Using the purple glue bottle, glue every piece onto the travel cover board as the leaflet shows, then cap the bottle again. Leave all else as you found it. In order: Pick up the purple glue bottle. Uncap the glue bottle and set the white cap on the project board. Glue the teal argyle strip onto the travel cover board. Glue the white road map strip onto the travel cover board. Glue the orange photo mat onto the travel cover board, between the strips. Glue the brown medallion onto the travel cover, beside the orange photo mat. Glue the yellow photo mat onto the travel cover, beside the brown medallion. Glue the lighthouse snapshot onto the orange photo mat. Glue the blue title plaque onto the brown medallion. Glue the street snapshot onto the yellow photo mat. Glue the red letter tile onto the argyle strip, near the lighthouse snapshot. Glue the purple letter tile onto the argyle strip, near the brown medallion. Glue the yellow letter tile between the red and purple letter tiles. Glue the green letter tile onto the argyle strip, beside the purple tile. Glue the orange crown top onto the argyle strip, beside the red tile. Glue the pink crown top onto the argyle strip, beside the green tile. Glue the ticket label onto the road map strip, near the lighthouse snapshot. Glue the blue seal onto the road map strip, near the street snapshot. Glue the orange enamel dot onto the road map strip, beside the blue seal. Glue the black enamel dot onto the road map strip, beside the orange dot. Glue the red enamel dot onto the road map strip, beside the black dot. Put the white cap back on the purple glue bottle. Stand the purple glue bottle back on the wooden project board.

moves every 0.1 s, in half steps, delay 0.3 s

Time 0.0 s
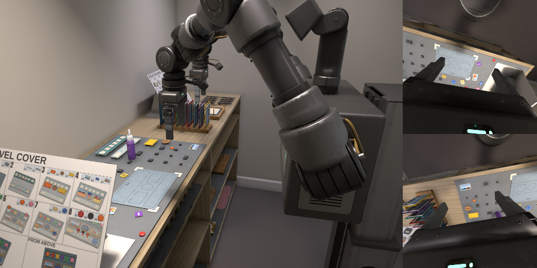C522 R497584560500600500480500402110e559505568 L479582459500600500480500402110e514489402

hold
R500496500 L500496500
R500488500e500488500 L500488500e500488500
R500476498e500474500 L500476498e500474500
R500464498e500464500 L502464498e498462500
R502454500e500458500 L502454498e500458500
R500444500e502452496 L500446500e504454498
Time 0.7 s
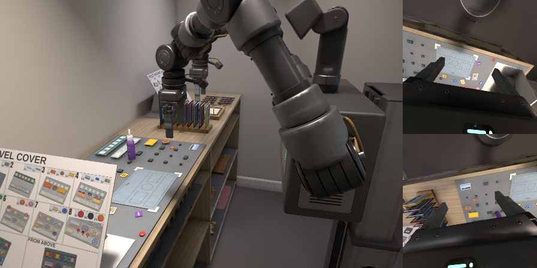C522 R497581561500600500480500402110e559503567 L479579459500600500480500402110e515486402

R500450500e500454496 L500450500e504456500
R500458500e500458498 L500456500e502458500
R500460500e500460500 L500460500e500460500
R500460500e500460500 L500462500e498460500
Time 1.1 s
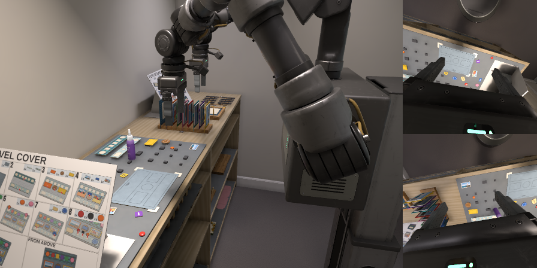C522 R497570560500600500480500402110e559493567 L479568459500600500480500402110e515477402

R500460498e500458500 L500460500e498458500
R502460498e500458502 L500458498e500458500
R502458500e500458500 L500458498e500458500
R500458500e500460500 L500458500e500458500
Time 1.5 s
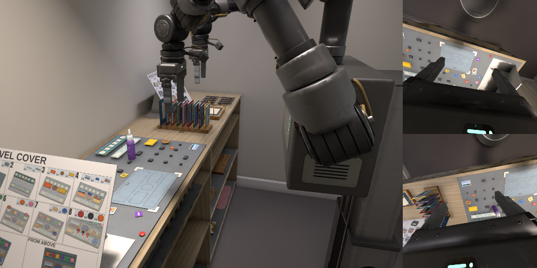C522 R497561560500600500480500402110e559484567 L479558459500600500480500402110e515468402

R500458500e500460500 L500460500e500458500
R500458500e500458500 L500458500e500458500
R500458500e500458500 L500458500e500458500
R500456498e500456500 L500456500e500458500
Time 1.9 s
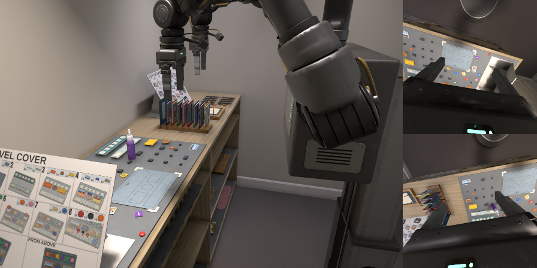C522 R497553560500600500480500402110e559475567 L479551459500600500480500402110e515459402

R500458498e500460500 L500460498e500458500
R500464500e500462502 L500464500e498462502
R500474500e497468506 L500474500e494464501
R500486500e498480504 L500486500e496478502
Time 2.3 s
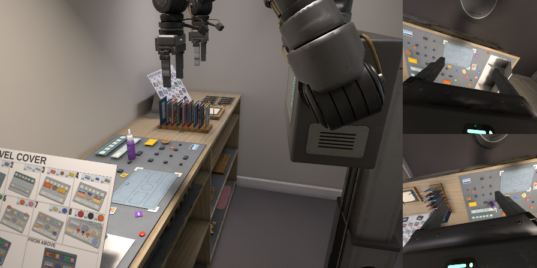C522 R497543560500600500480500402110e559466567 L479542459500600500480500402110e515450402

hold
hold
L500496500
hold
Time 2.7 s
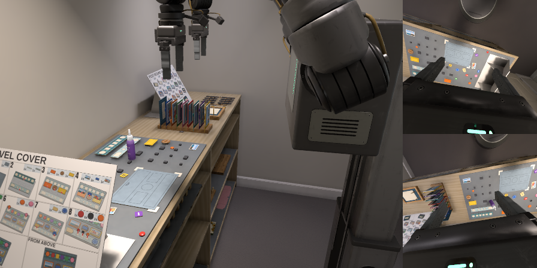C522 R497540561500600500480500402110e559462568 L479538459500600500480500402110e514445403

hold
B500500498
B500500491
L500500500 B500500482
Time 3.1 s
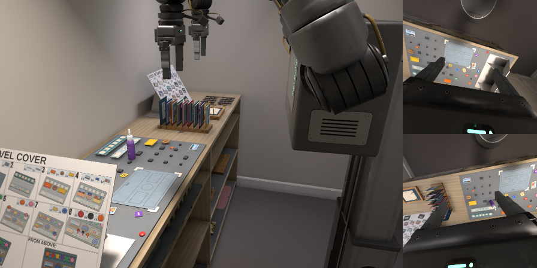C522 R497540560500600500480500402110e559462568 L479538459500600500480500402110e515445403

B500500472
B500500463
R504500502 L504498504 B500500454
R504498502 B500500446
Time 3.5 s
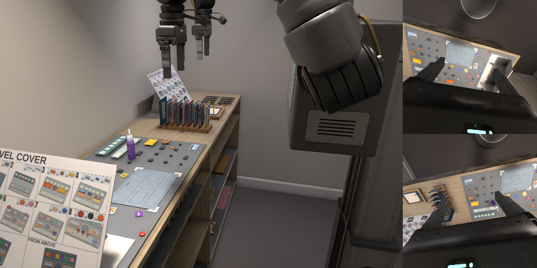C522 R503540565500600500475500403110e565462569 L480538464500600500475500403110e513445406

R504498502 B500500439
L502500500 B500500433
B500500429
B500500425
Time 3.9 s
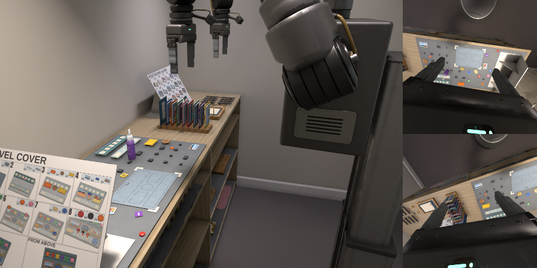C522 R525540577500600500460500408110e588462571 L487538481500600500460500408110e510445419

B500500423
R502500498 B500500420
B500500418
B500500419
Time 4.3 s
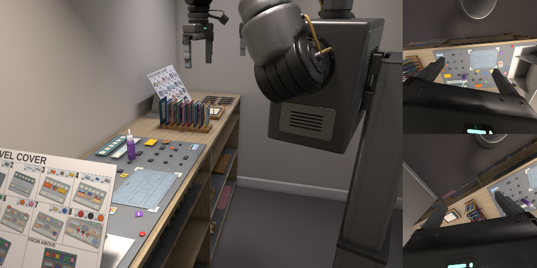C522 R559540588500600500441500419110e618462569 L500538503500600500441500419110e509445438

B500500421
R500498498 B500500424
B500500427
B500500433
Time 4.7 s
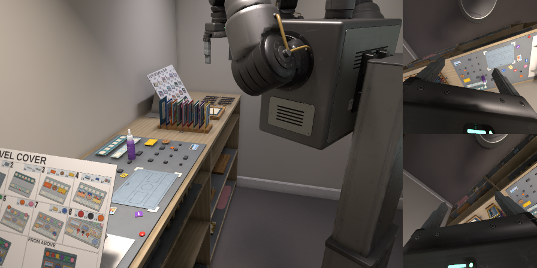C522 R603540591500600500421500439110e651462558 L523538525500600500421500438110e512445457

B500500439
B500500446
R496498500 B500500454
B500500463
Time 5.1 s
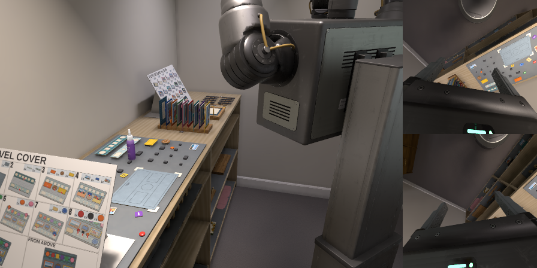C522 R630540586500600500411500453110e675462543 L540538536500600500412500453110e519445473

L496500500 B500500471
R496500500 B500500481
L496500500 B500500490
R494500501 L496500498 B503500497
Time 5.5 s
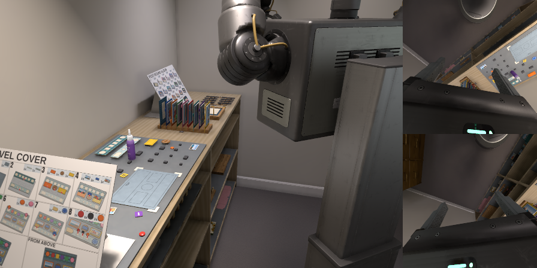C522 R648540581500600500407500464110e687462532 L553538541500600500407500464110e524445481

L496500498 B512500500
B524500501
R497502508 B535500501
B544500502
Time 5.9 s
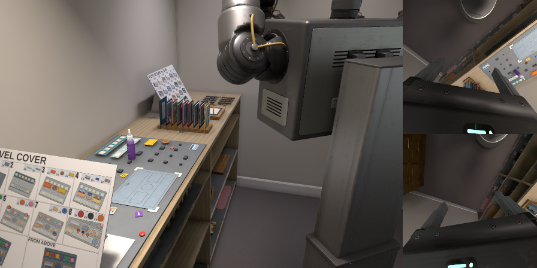C522 R650540581500600500406500466110e688462533 L554538542500600500406500466110e524445484

B553500502
B559500501
B564500501
B564500501
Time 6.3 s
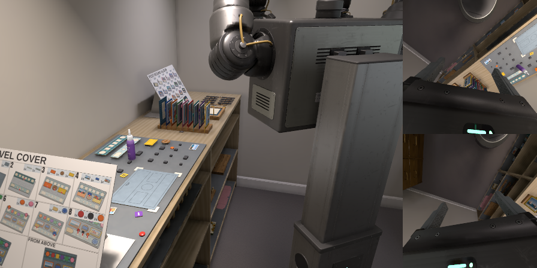C522 R643540599500600500406500466110e682462550 L547538561500600500406500466110e518445501

B565500501
B561500501
B558500501
B550500501
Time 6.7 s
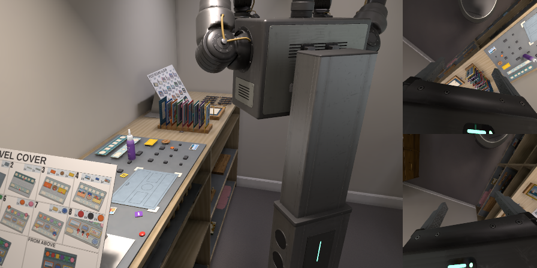C522 R633540626500600500406500466110e672462576 L537538587500600500406500465110e508445527

B542500500
B531500500
B520500500
B508500501
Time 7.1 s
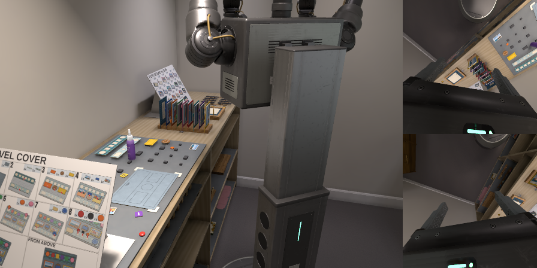C522 R625540648500600500406500465110e664462598 L529538609500600500406500465110e500445548

B501500504
B499500511
B500500520
B500500529
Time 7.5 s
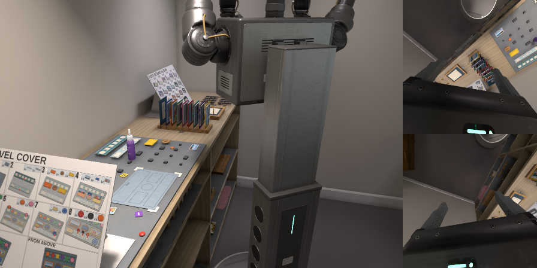C522 R622540652500600500406500465110e661462603 L527538613500600500406500465110e498445552

R491502507 L492502505 B500500536
B500500543
B500500551
B500500557
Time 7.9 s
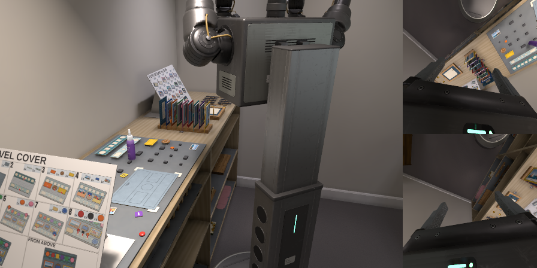C522 R611540656500600500409500458110e653462610 L519538609500600500410500457110e495445547

R498498496 B500500563
B500500568
L496502500 B500500573
B500500576
